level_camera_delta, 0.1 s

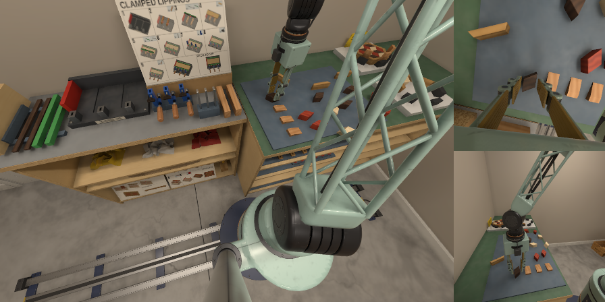R 238 515 624, 0 100 1, 36 1 -93, 47. Base. Head -15 61. Camera 574, 0 87 49, 100 0 0

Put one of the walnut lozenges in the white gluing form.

R500500500500500500483 B500500500
